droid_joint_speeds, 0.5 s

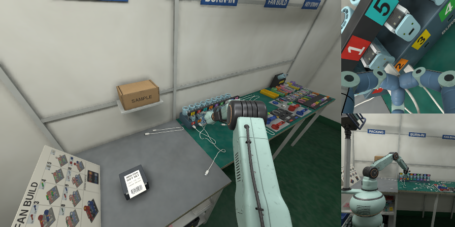R joints 40 53 72 81 31 68, 631 -416 94, 73 -4 -68, -68 -14 -72, 0, tips 0 -6 130, 8 5 132, -8 4 132. Torso joints 266. Base. Camera 50 169 731, 71 -38 -59, -47 -88 0

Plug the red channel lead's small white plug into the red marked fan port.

[-0.01, 0.01, -0.03, -0.03, 0.00, 0.04, 1.00, 0.000, 0.000, 0.000, 0.000, 0.000, 0.000, 0.000, 0.000, 0.000, 0.000, 0.000, 0.000, 0.000]
